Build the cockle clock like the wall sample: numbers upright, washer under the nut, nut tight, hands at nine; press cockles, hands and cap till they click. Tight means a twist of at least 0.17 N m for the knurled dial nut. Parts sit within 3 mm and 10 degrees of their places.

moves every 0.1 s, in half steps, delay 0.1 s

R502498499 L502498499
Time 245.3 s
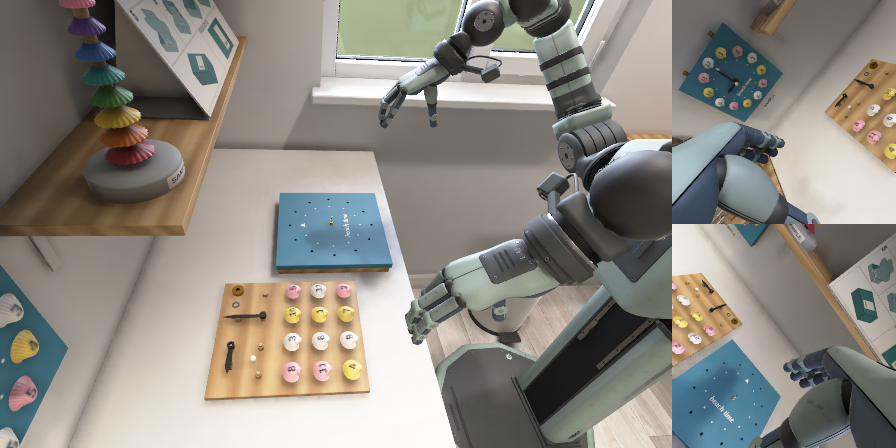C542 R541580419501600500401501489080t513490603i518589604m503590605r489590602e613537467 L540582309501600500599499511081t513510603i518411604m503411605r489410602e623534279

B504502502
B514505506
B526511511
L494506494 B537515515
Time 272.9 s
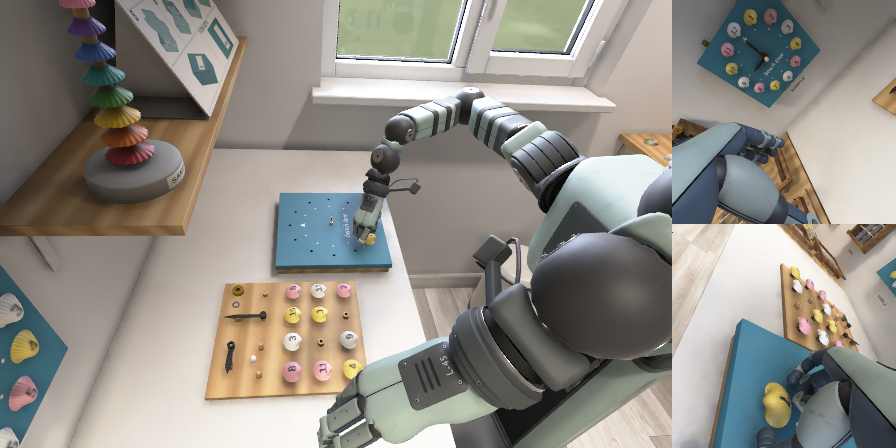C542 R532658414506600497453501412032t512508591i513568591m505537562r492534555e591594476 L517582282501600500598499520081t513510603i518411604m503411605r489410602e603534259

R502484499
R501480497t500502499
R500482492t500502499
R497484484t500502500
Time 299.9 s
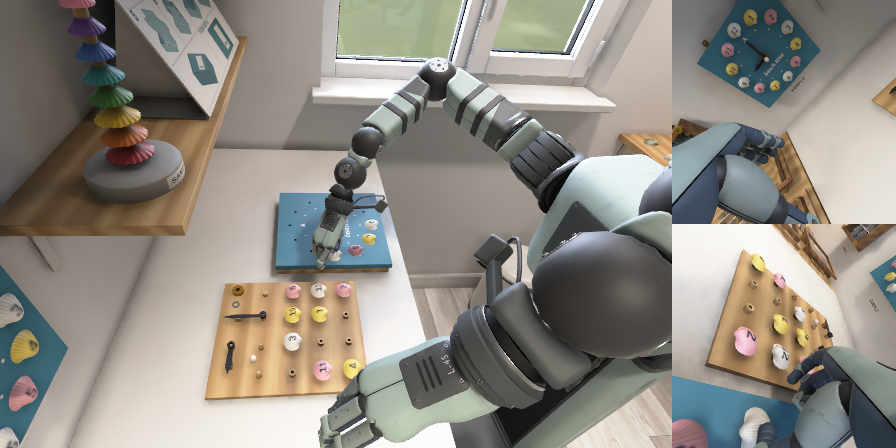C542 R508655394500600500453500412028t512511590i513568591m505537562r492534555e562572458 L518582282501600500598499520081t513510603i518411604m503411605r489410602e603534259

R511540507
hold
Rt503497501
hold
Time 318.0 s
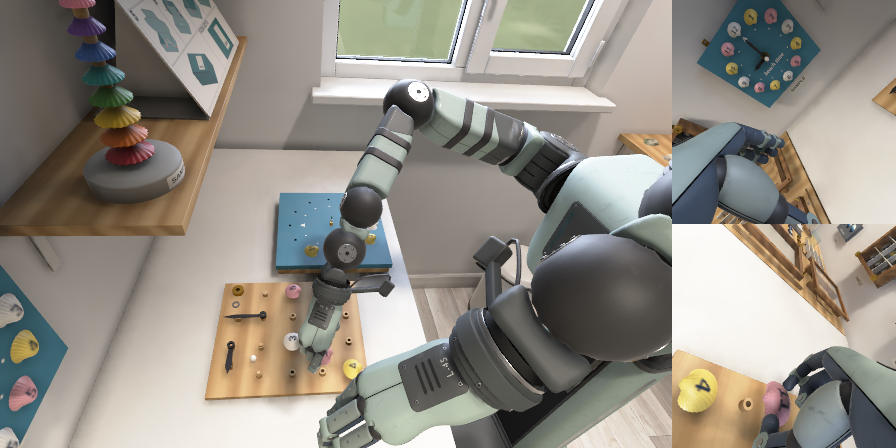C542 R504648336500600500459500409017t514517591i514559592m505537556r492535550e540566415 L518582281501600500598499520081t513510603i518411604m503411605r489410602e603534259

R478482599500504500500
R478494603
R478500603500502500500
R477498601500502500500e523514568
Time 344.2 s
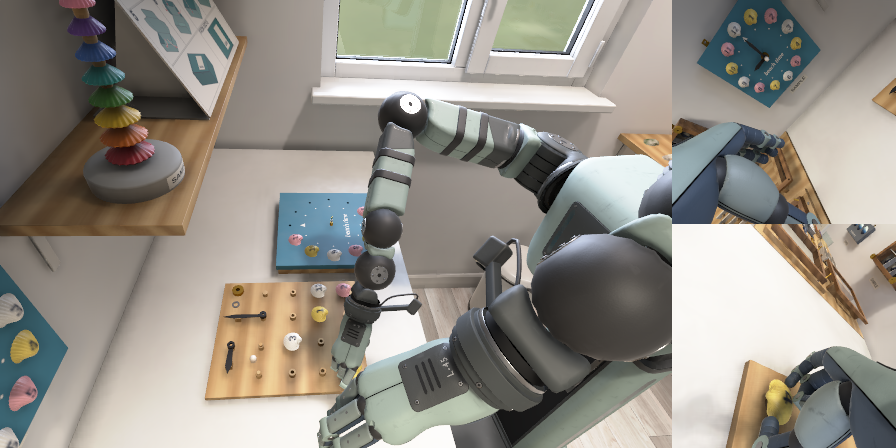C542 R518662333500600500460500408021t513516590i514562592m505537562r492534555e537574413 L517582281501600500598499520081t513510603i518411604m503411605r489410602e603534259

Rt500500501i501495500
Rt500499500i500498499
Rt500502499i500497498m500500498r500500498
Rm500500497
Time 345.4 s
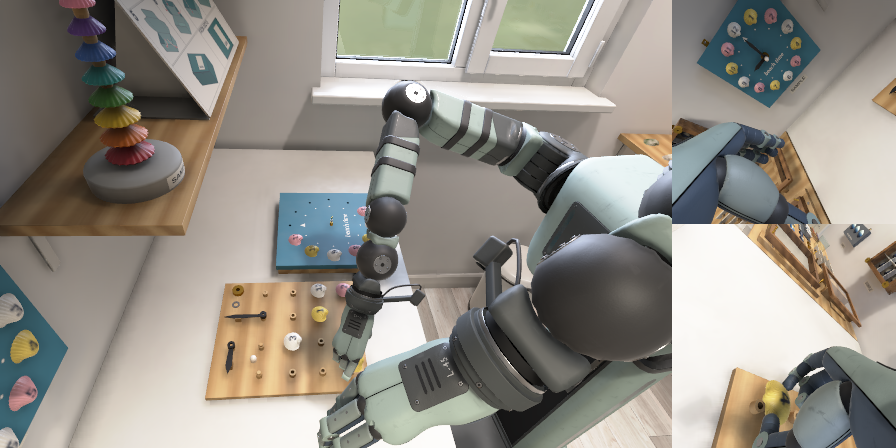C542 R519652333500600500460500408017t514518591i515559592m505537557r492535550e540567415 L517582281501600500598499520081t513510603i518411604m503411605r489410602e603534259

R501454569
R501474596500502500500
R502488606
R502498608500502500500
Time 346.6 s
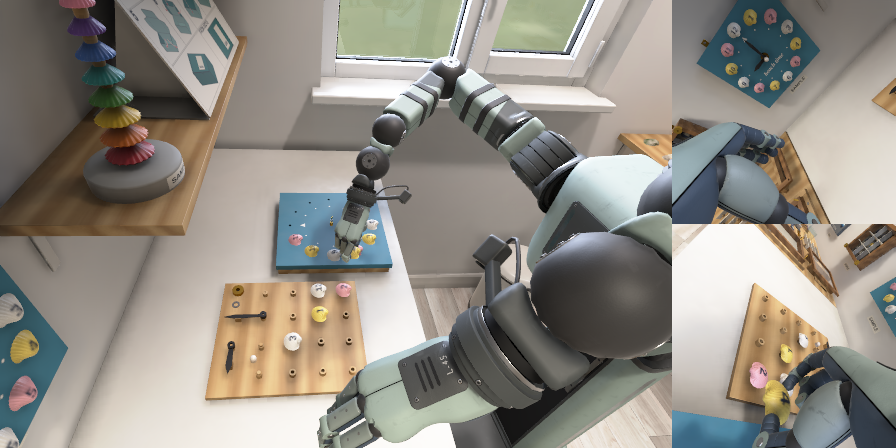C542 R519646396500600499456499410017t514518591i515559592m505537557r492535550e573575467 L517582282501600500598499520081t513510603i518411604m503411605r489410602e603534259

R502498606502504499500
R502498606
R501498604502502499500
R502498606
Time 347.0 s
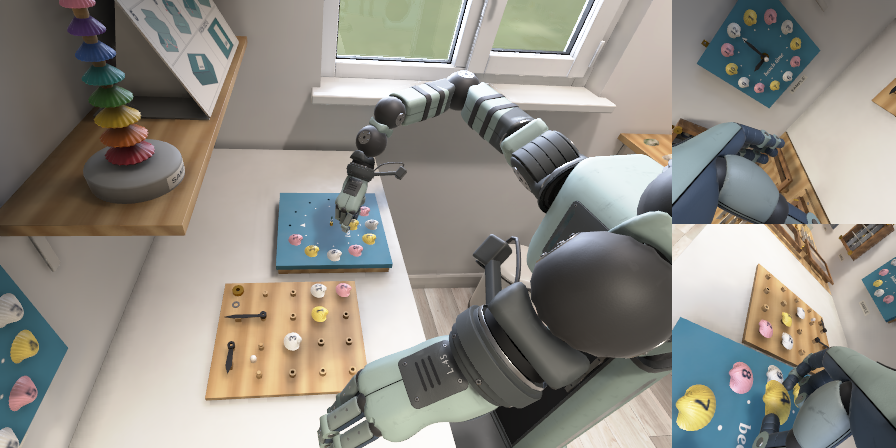C542 R519646419500600500454499411017t514518591i515559592m505537557r492535550e585586474 L517582282501600500598499520081t513510603i518411604m503411605r489410602e603534259

R501496604502502499500
R501498604
R501502604500504500500
R502512587
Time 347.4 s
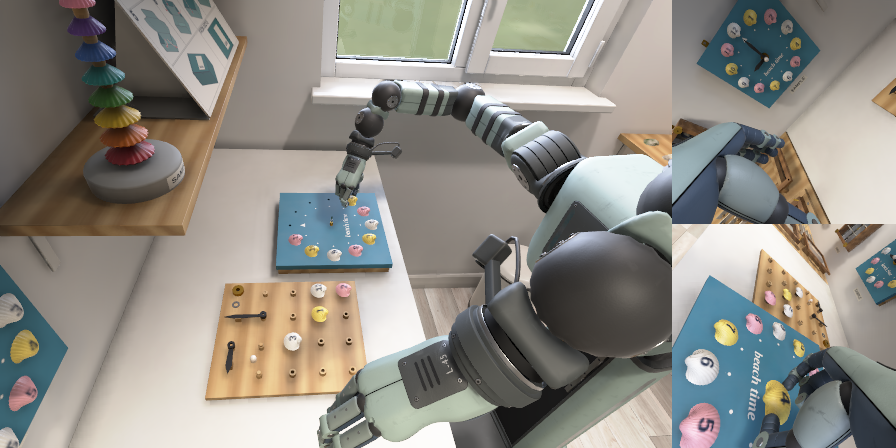C542 R519646441500600499453499412017t514518591i515559592m505537557r492535550e591593476 L517582282501600500598499520081t513510603i518411604m503411605r489410602e603534259

R502528560
R501534531502502499500
R501526510
R502514499503502501500
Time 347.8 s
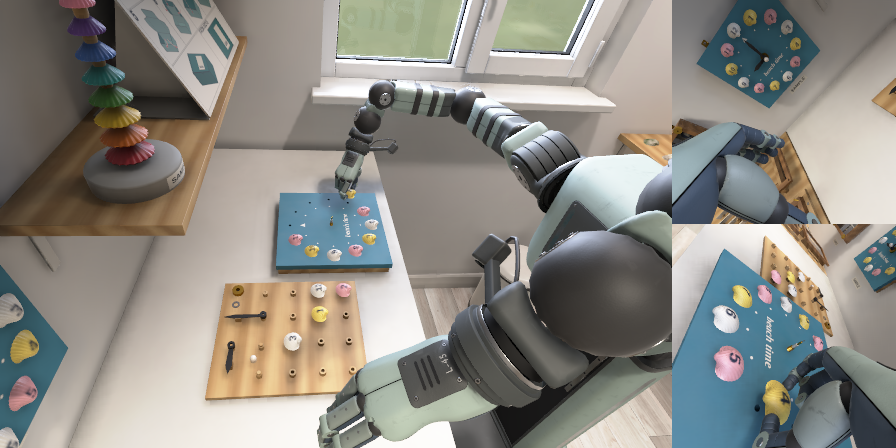C542 R519653450500600499452500412017t514518591i515559592m505537557r492535550e591593476 L517582282501600500598499520081t513510603i518411604m503411605r489410602e603534259

hold
hold
hold
hold
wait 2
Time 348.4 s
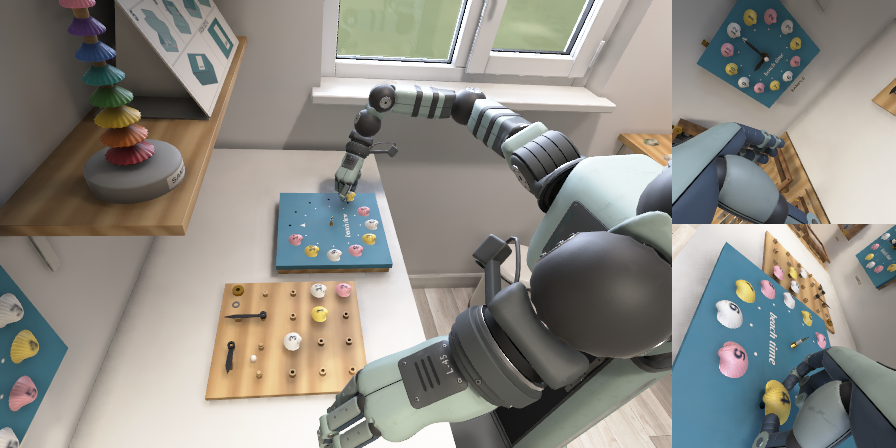C542 R519653450500600500451500413017t514518591i515559592m505537557r492535550e592594476 L517582282501600500598499520081t513510603i518411604m503411605r489410602e603534259

hold
R503496497
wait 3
R502502499499502498500
R500506500
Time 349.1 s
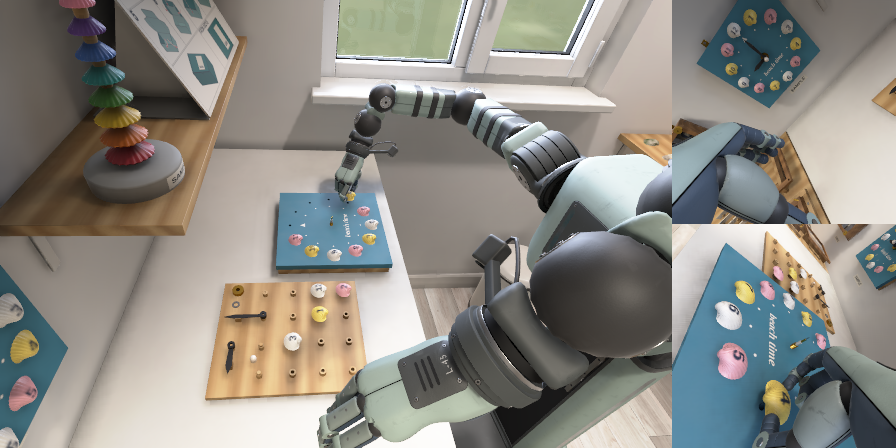C542 R519653450500600500451500413017t514518591i515559592m505537557r492535550e592594476 L517582282501600500598499520081t513510603i518411604m503411605r489410602e603534259

R499508498
R501510497502500499500
R504510499
R504508499
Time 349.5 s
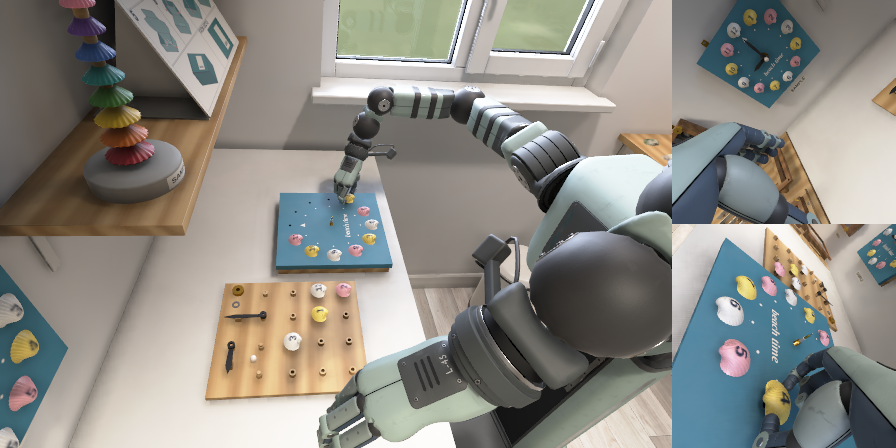C542 R519656450501600501451501413017t514518591i515559592m505537557r492535550e591593476 L517582282501600500598499520081t513510603i518411604m503411605r489410602e603534259

R502508499
R502510499
R501510497
R501508497
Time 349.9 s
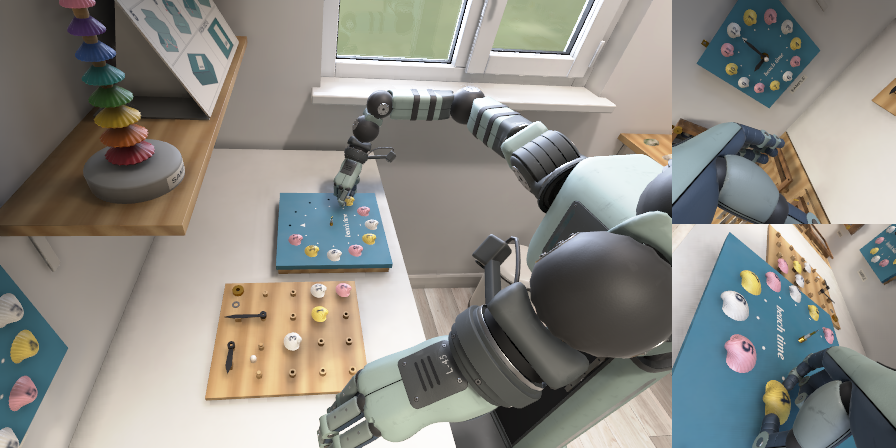C542 R519658450501600500450501413017t514518591i515559592m505537557r492535550e591593476 L517582282501600500598499520081t513510603i518411604m503411605r489410602e603534259

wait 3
Rt500502499i500497499
Rt499500500i500499500
Rt500499500i500501500
hold
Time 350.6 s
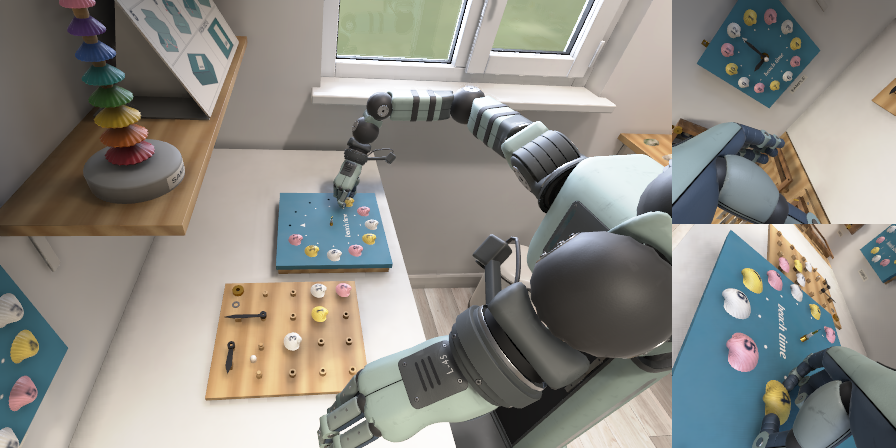C542 R519658450501600500451501413017t514518591i514559592m505537557r492535550e591593476 L517582282501600500598499520081t513510603i518411604m503411605r489410602e602534259

Rt500498500i500502500
Ri500502500
Rt499494500i499507500
Rt498492500i499511500m500500503r500499502
Rt498492500i498511500m500500504r500499504
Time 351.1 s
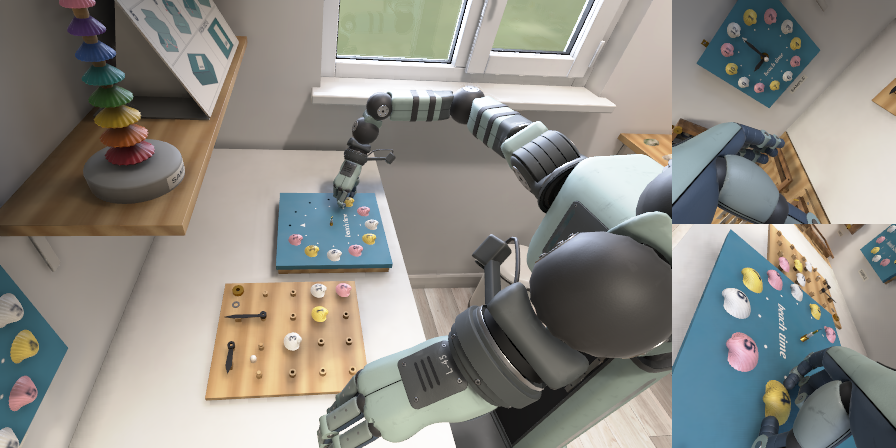C542 R519659450501600500451501413023t513514591i514563591m505537557r492535550e591593476 L517582282501600500598499520081t513510603i518411604m503411605r489410602e603534259

Rt499494500i498509500m500500504
Ri499503500m500500503r500500503
Rt501500500i500498500
Rt501505500i501494500m500500501r499500500
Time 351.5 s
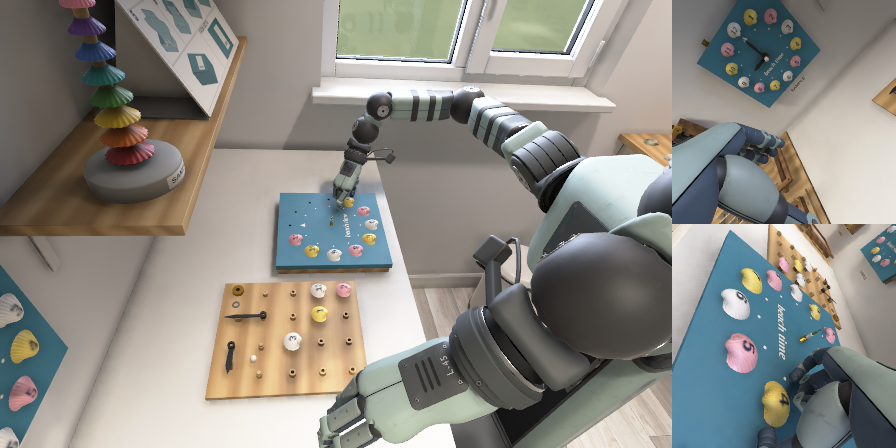C542 R519658449501600501451501413034t512508591i512572591m505536562r492534555e591593476 L517582282501600500598499520081t513510603i518411604m503411605r489410602e603534259

R504500501t501508499i501492499m500500497r500500497
R504496499t501508499i501493499
R503492497i500495499
R501486497t500496500i499504501m500500503r500500503
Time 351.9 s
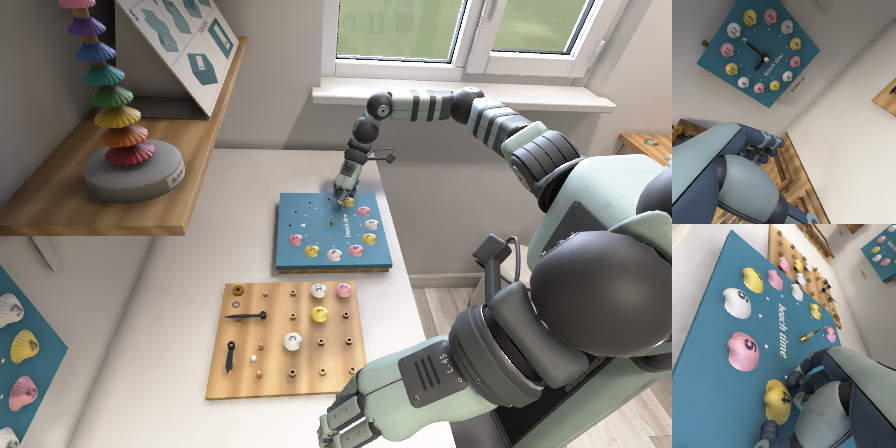C542 R519658450501600501451501413022t513515590i514564590m505536559r492534552e591593476 L517582282501600500598499520081t513510603i518411604m503411605r489410602e602534259

R502482499
R501480496
R499482490t500498500r500500501
R496486480
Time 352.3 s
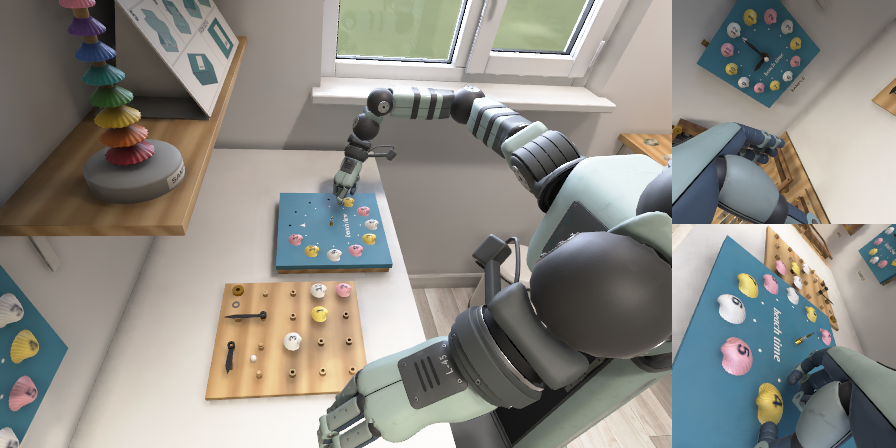C542 R519655449501600501451501413029t513511590i513568591m505536562r492534555e591593476 L517582282501600500598499520081t513510603i518411604m503411605r489410602e603534259

R492492473
R492496473
R497500482
R501502491
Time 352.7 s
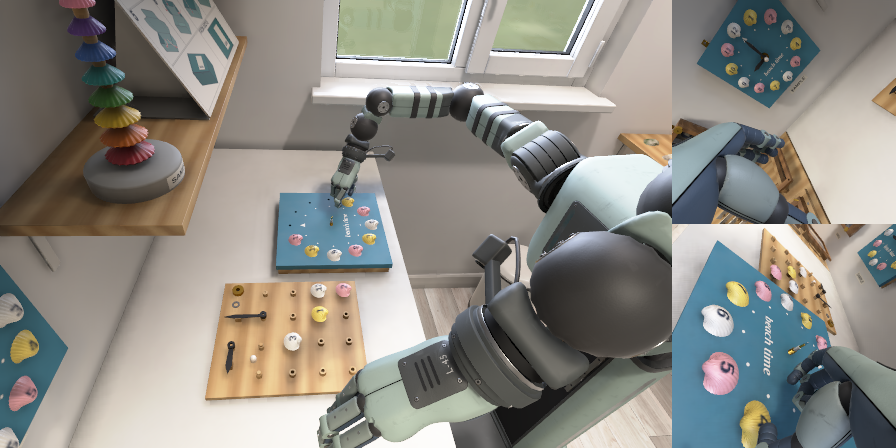C542 R517654444501600501451501413029t513511591i513568591m505536563r492534556e589591475 L517582282501600500598499520081t513510603i518411604m503411605r489410602e603534259

R501506496
R504512499
R509520501
R511528503
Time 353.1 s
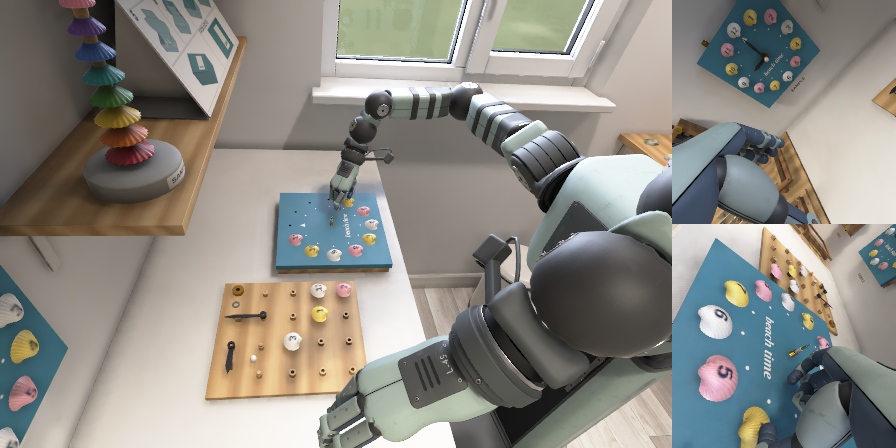C542 R516655444501600501451501413029t512511590i513568591m505536563r492534556e589591475 L518582282501600500598499520081t513510603i518411604m503411605r489410602e603534259

R512534505
R512536505
R510536505t503498501
hold
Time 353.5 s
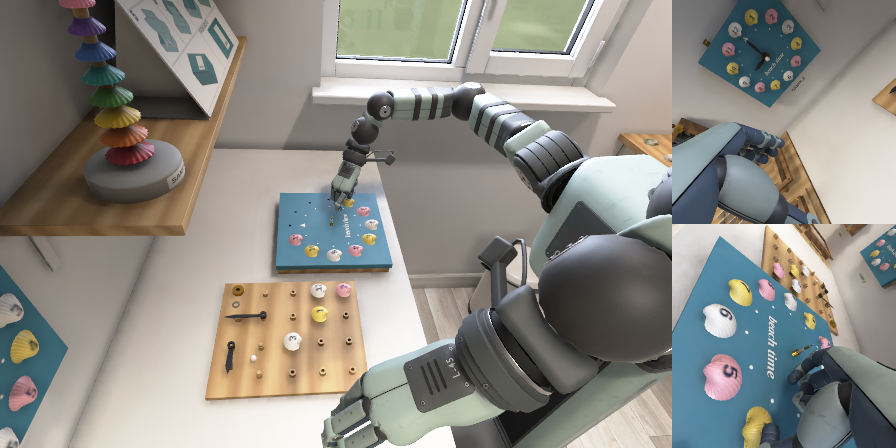C542 R517656444500600502451502413028t511512590i513568591m505536563r492534556e589591475 L518582281500600500598500520081t513510603i518411604m503411605r489410602e602534259

hold
Rt504497501
R508524504
R502506499
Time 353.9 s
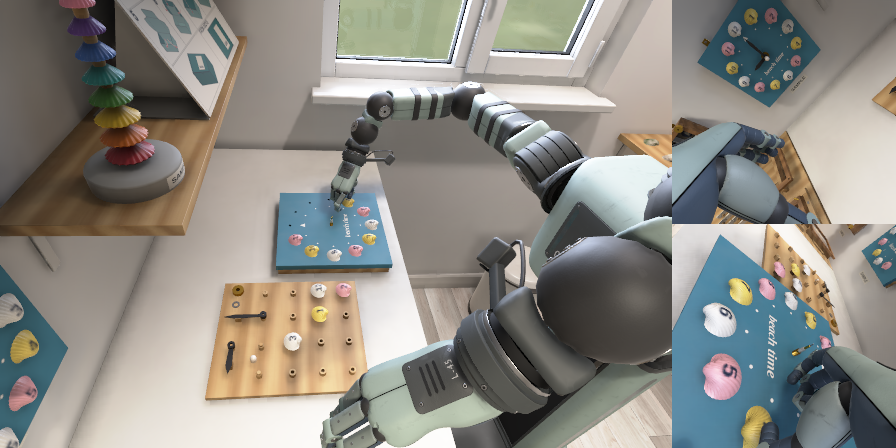C542 R517656444500600503451502413028t512512590i513568591m505536563r492534556e588590475 L518582281501600500598499520081t513510603i518411604m503411605r489410602e602534259

R499484498t504497501
R501464497
R500452479t501500500
R495452449t498501500
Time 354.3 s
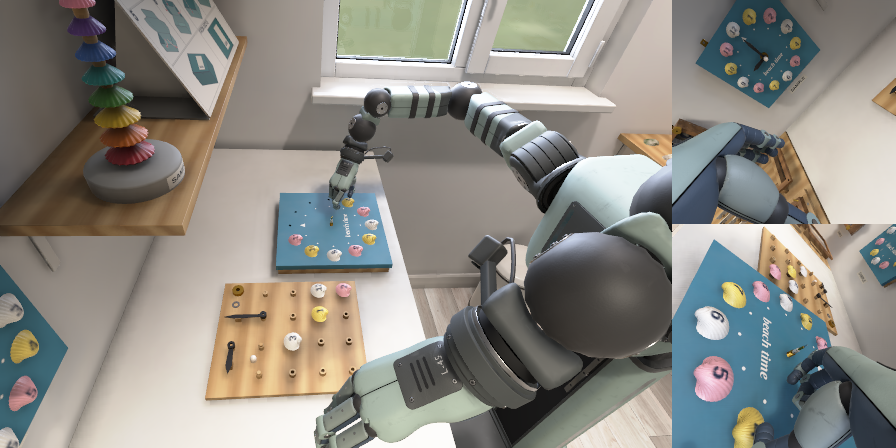C542 R516650442501600501451501413031t515509591i513568591m505536563r492534556e588590475 L517582282501600500598499520081t513510603i518411604m503411605r489410602e603534259

R482466422
R475484405500498500500
R474498397500496500500
R476498395
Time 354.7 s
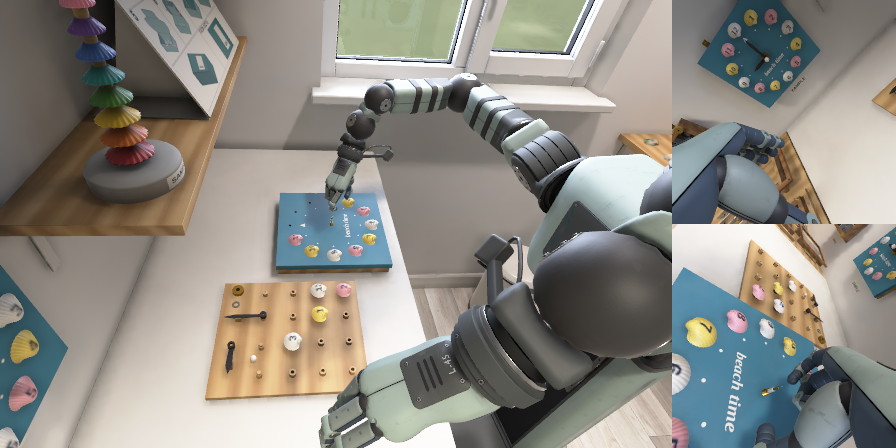C542 R512646427501600501451501413030t513510591i513568591m505536563r492534556e580580471 L517582282501600500598499520081t513510603i518411604m503411605r489410602e603534259

R478498396498498501500
R477498394498496501500e434468456
R476500395
R474500395
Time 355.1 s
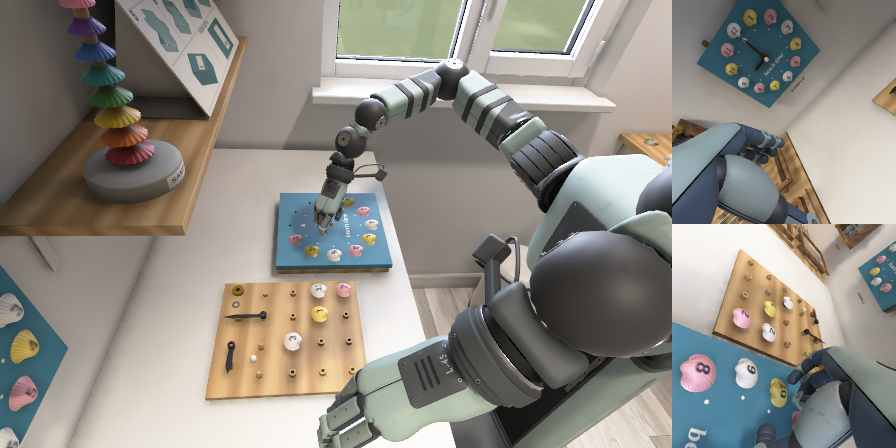C542 R505646402501600501453501411030t513510591i513568591m505536563r492534556e567573462 L517582282501600500598499520081t513510603i518411604m503411605r489410602e603534259

R474498395499498503500
R476498395499496503500
R476498396
R477498398500498500500
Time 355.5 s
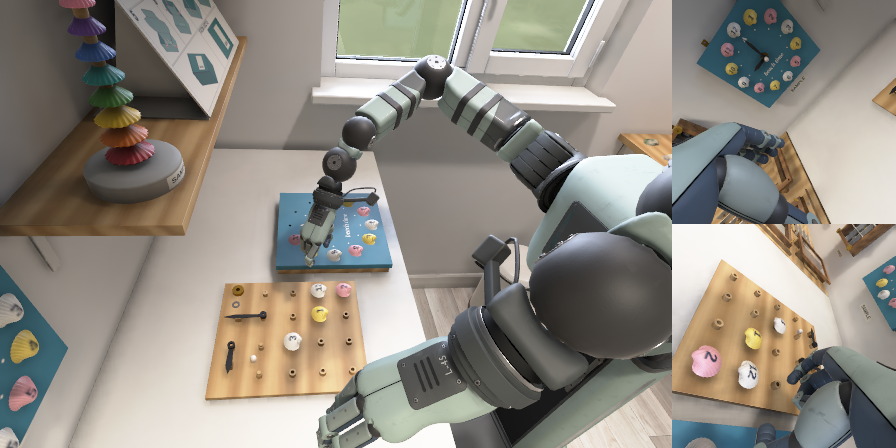C542 R500646383501600500455501411030t513510591i513568591m505536563r492534556e553568448 L517582282501600500598499520081t513510603i518411604m503411605r489410602e603534259

R476498396500496500500
R476500396e453506416
R475502399498498501500
R475504399498498501500
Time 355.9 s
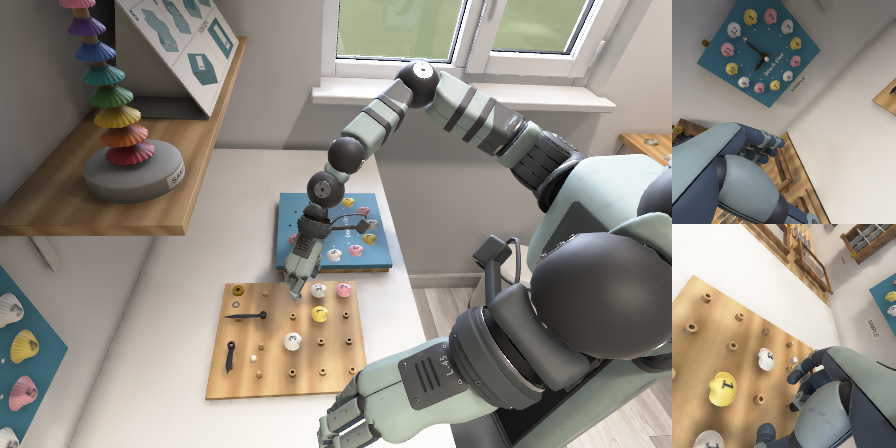C542 R494646361501600500457501410030t513510591i513568591m505536563r492534556e543568430 L517582281501600500598499520081t513510603i518411604m503411605r489410602e603534259

R480516416
R490534447501498502500
R496540474499498503500
R500530494499496503500
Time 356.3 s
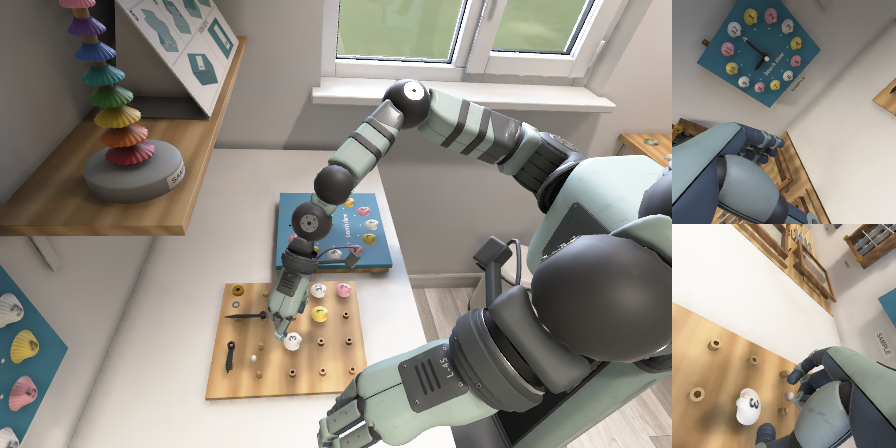C542 R490651345501600501458501409030t513510591i513568591m505536563r492534556e538573417 L517582281501600500598499520081t513510603i518411604m503411605r489410602e603534259

R501516502
hold
hold
hold
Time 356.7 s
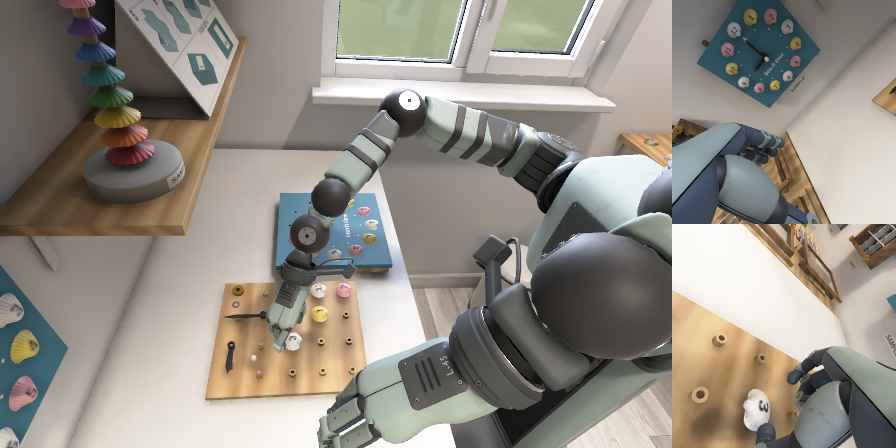C542 R490654345500600500460500408030t513510591i513568591m505536563r492534556e538574417 L517582281501600500598499520081t513510603i518411604m503411605r489410602e603534259

hold
hold
R501500504
hold
hold
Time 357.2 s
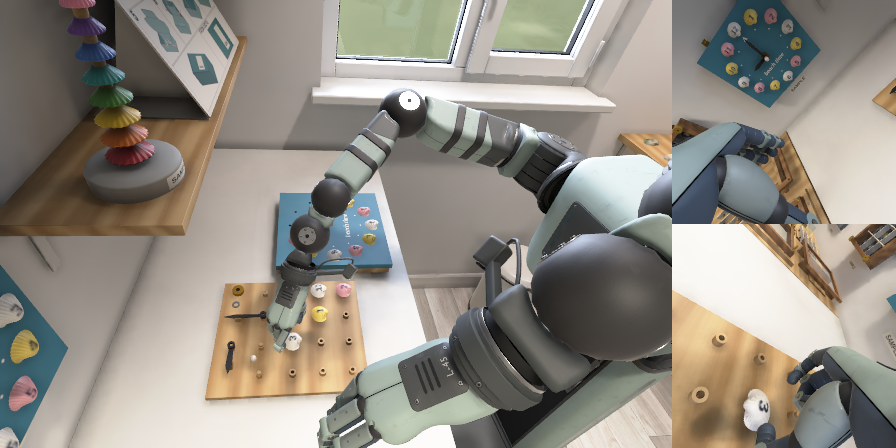C542 R489655345500600500460500408030t513510591i513568591m505536563r492534556e538574417 L517582281501600500598499520081t513510603i518411604m503411605r489410602e603534259

hold
R504512501
R505524503499498498500
R505528503
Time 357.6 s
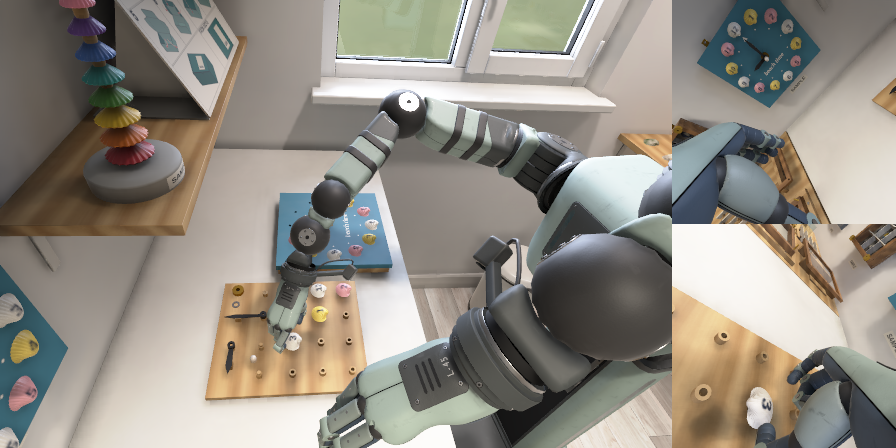C542 R490657345501600500460500408030t513510591i513568591m505536563r492534556e538575417 L517582281501600500598499520081t513510603i518411604m503411605r489410602e603534259

R503526501
R504520499
R502512499
hold
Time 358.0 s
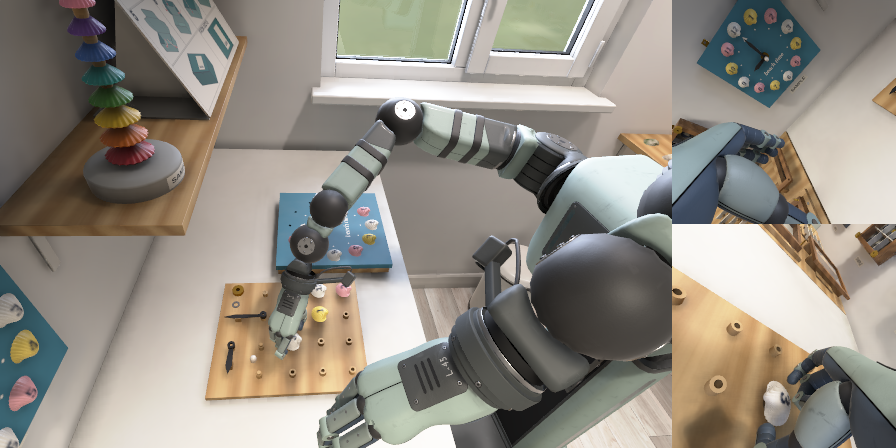C542 R490662345501600500460500408030t513510591i513568591m505536563r492534556e537578416 L517582281501600500598499520081t513510603i518411604m503411605r489410602e603534259

R503502501
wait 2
Ri500498500
Rt500504499i501495500
hold
Rt500505499i501495500
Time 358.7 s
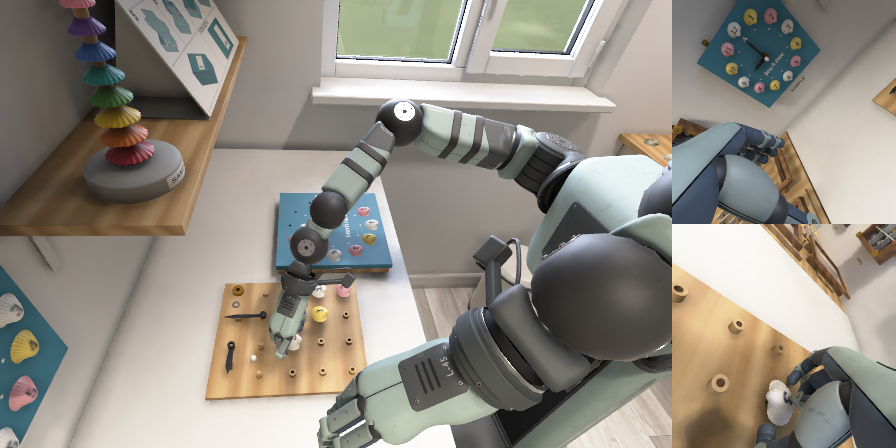C542 R490662345501600500460500408026t513512591i513565591m505536563r492534556e537578416 L517582281501600500598499520081t513510603i518411604m503411605r489410602e603534259

Rt500504500i500495500
Ri500495500
Rt500502500i500495500
Rt500499500i500499500
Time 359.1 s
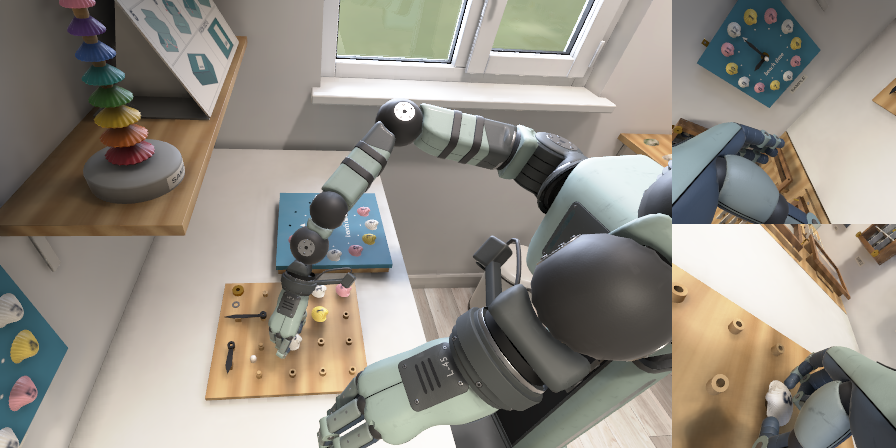C542 R490662345501600500460500408020t513515591i514561592m505536563r492534556e537578416 L517582281501600500598499520081t513510603i518411604m503411605r489410602e603534259

Rt500501500i500497499m500500499r500500499
Rt500502499m500500497r500500497
Rt501504499i501495498
R503498501m500500497
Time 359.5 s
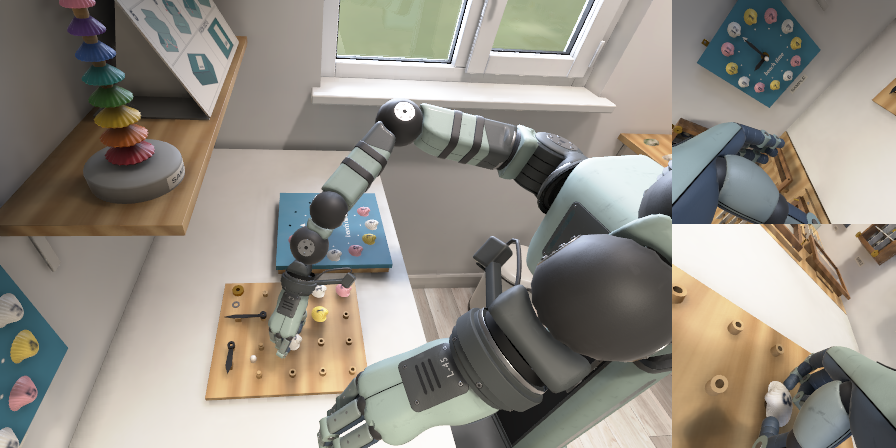C542 R490662345501600500460500408020t513516590i514560592m505537561r492534554e537578416 L517582281501600500598499520081t513510603i518411604m503411605r489410602e603534259

R503496501t500503500i501495499m500500497r500500498
R503492501
R503486501m500500498r500501498
R503476501
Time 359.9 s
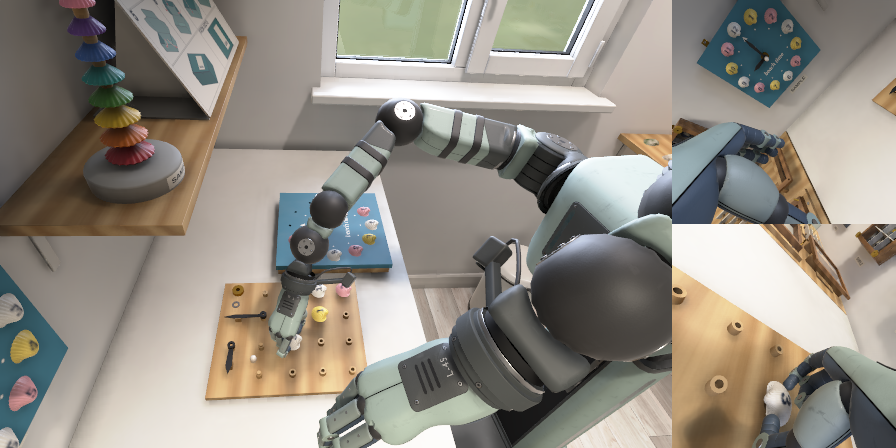C542 R490661345501600500460500408018t514517591i514559591m505537557r492534551e537577416 L517582281501600500598499520081t513510603i518411604m503411605r489410602e603534259

R503464501e504486505
R502444508e506478513
R505432522
R508442554501502502500
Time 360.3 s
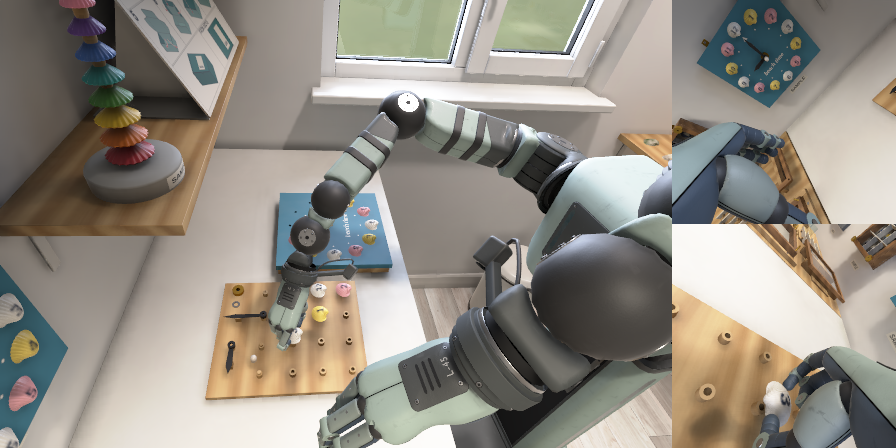C542 R490652346501600500460500408018t514517591i514559592m505537557r492535551e539572420 L517582281501600500598499520081t513510603i518411604m503411605r489410602e603534259

R513466584
R515484602500502500500
R515494608
R517498608500502500500
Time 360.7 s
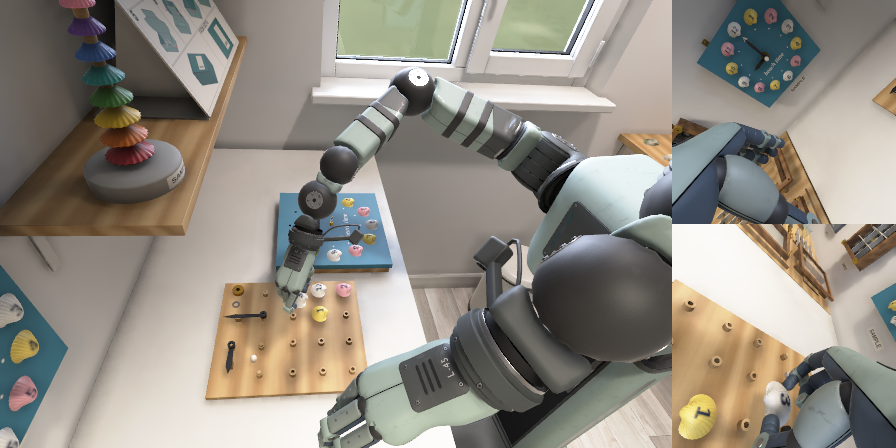C542 R493646364500600500459500409018t514517591i514559592m505537557r492535551e546568436 L517582282501600500598499520081t513510603i518411604m503411605r489410602e603534259

R517500608502504499500e542510575
R517498608
R518498605
R518498605500502500500
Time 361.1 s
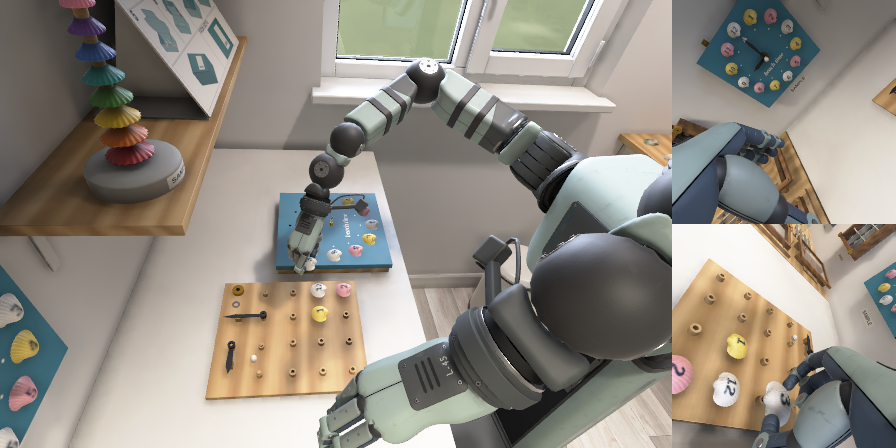C542 R496646387500600500457500410018t514517591i514559592m505537557r492535551e556570452 L517582282501600500598499520081t513510603i518411604m503411605r489410602e603534259

R516500606
R516498606500504500500
R516498606
R516498606502502499500
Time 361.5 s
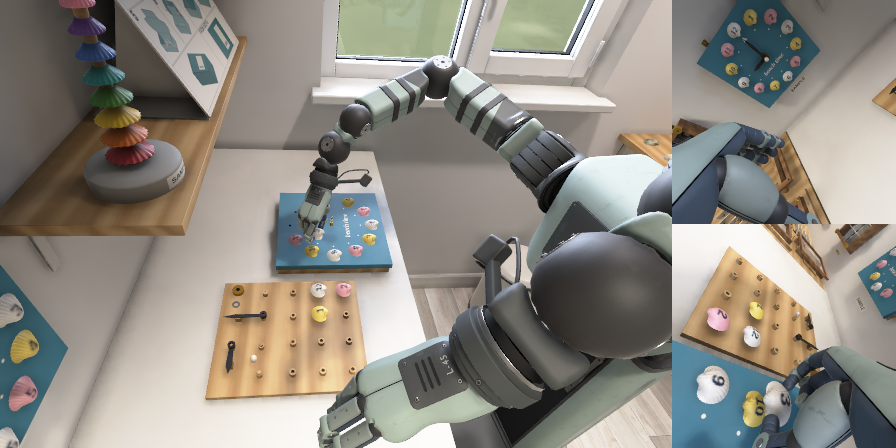C542 R500646410500600500455500410018t514517591i514559592m505537557r492535551e568573463 L517582282501600500598499520081t513510603i518411604m503411605r489410602e603534259

R516498606502502499500
R516496606502504499500
R518498603
R518500605500502500500
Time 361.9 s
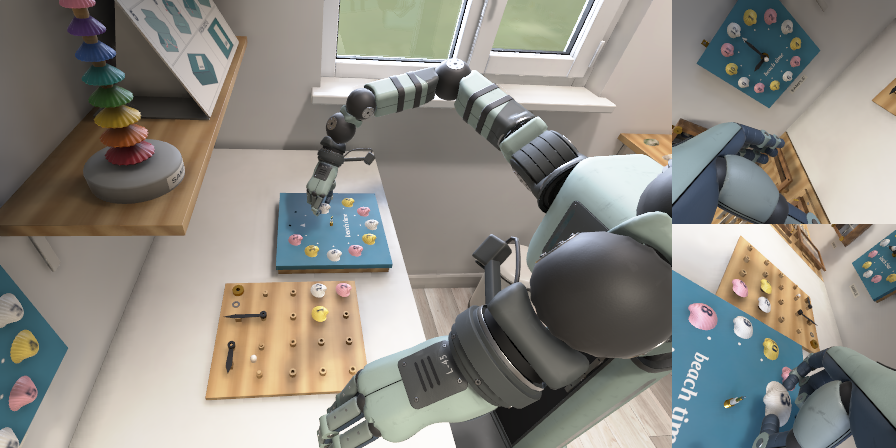C542 R503646432500600500454500411018t514517591i514559592m505537557r492535551e576576469 L517582282501600500598499520081t513510603i518411604m503411605r489410602e603534259

R516506600500502500500e514518510
R512520574502504499500
R510534545
R504530520502502499500
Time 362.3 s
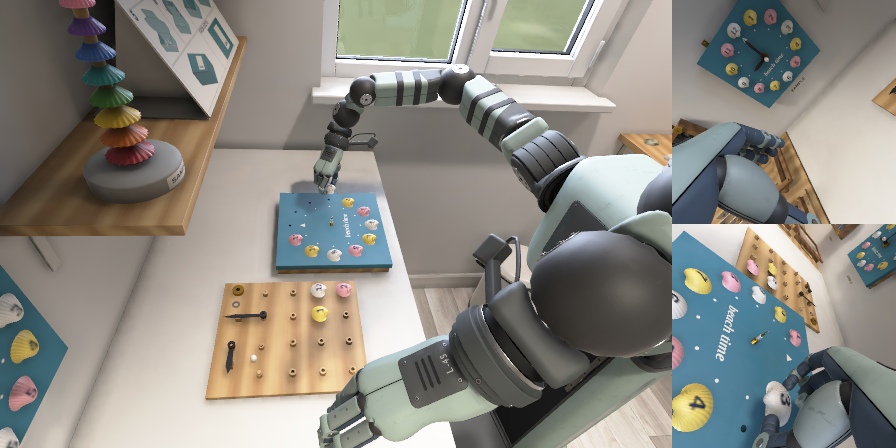C542 R506650451501600500452500412018t514517591i514559592m505537557r492535551e579580471 L517582282501600500598499520081t513510603i518411604m503411605r489410602e603534259

R501520504500502500500
R501508497
hold
R504498499
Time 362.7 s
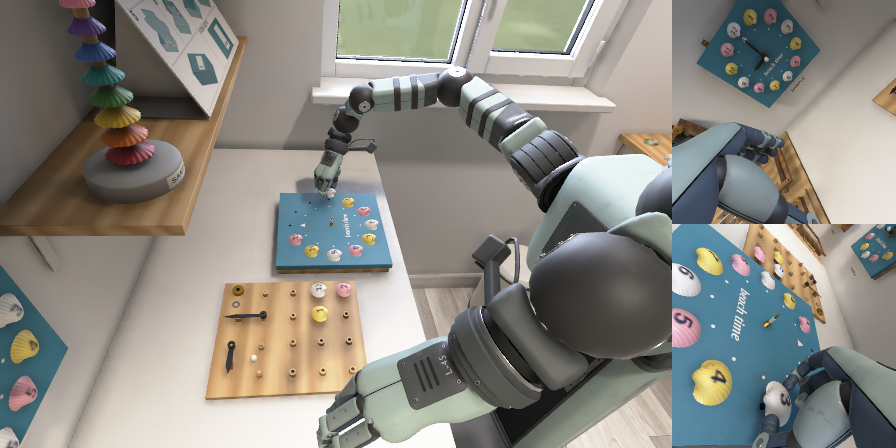C542 R506653452501600500451500413018t514517591i514559592m505537557r492535551e578580471 L517582282501600500598499520081t513510603i518411604m503411605r489410602e603534259

hold
hold
Rt500503498i500496499
hold
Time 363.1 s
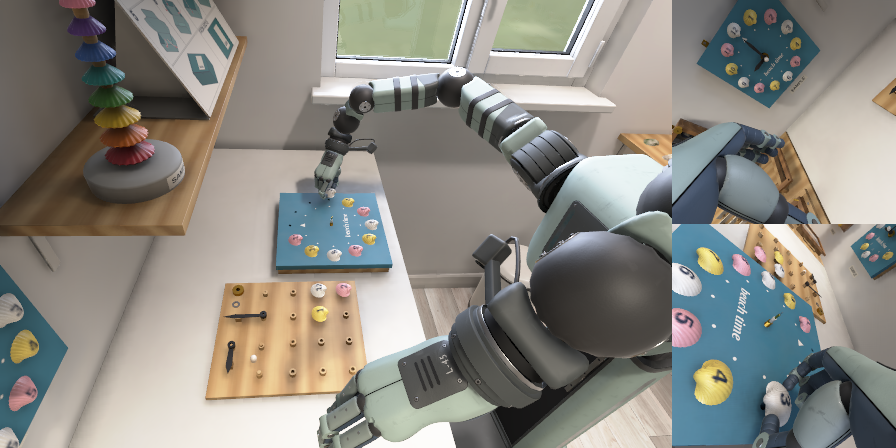C542 R506653452501600500451500413017t514518591i514559592m505537557r492535551e578580471 L517582282501600500598499520081t513510603i518411604m503411605r489410602e603534259

hold
hold
hold
R503496497
R503496495
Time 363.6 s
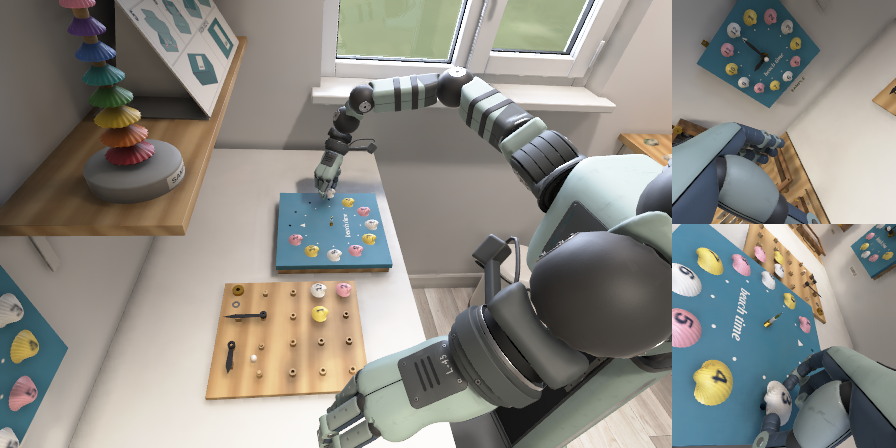C542 R506653452501600500451500413017t514518590i514559592m505537557r492535551e578580471 L517582282501600500598499520081t513510603i518411604m503411605r489410602e603534259

hold
hold
hold
R503502501500498500500
R503506501498496501500
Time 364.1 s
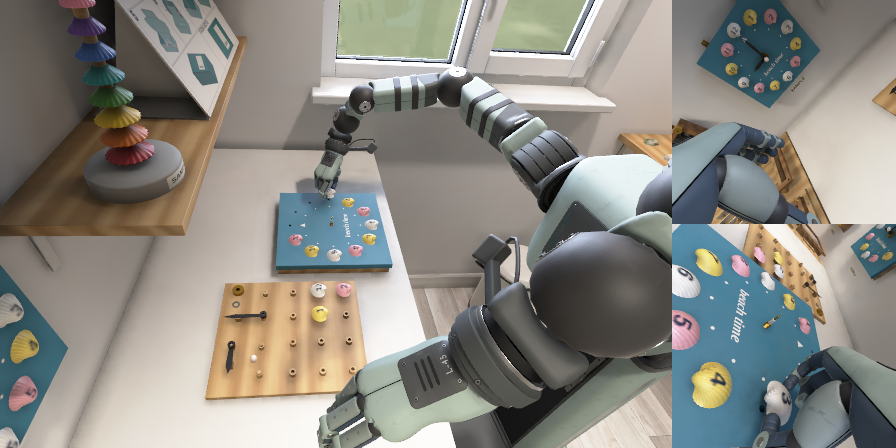C542 R506653452501600500452500412017t514518590i514559592m505537557r492535551e578580471 L517582282501600500598499520081t513510603i518411604m503411605r489410602e603534259

R503508501
R502508499501498502500
R501508497
R503508497
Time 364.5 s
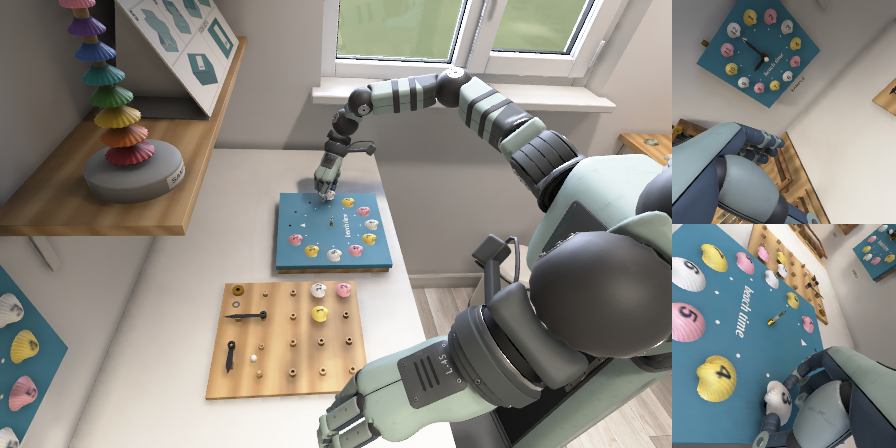C542 R506656452500600499453500412017t514518590i514559592m505537557r492535551e577581470 L517582282501600500598499520081t513510603i518411604m503411605r489410602e603534259

R504510499
R504512499
R502514499
R501508497
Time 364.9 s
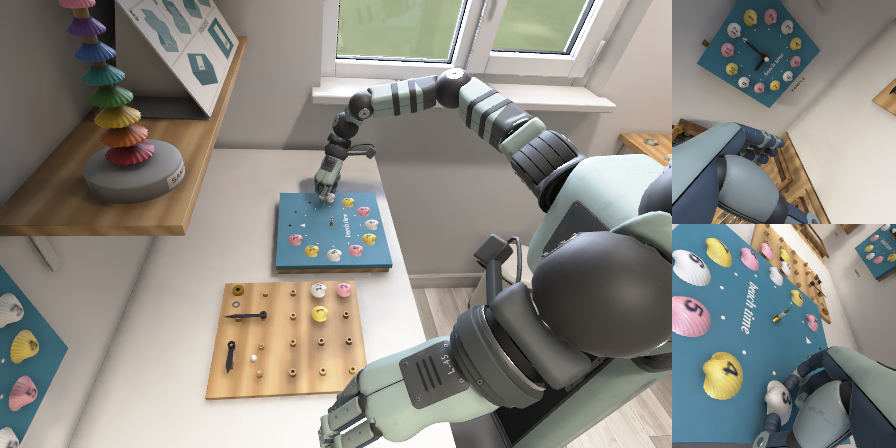C542 R506658452500600500453500412017t514518590i514560592m505537557r492535551e577581470 L517582282501600500598499520081t513510603i518411604m503411605r489410602e603534259

R501502497
hold
hold
hold
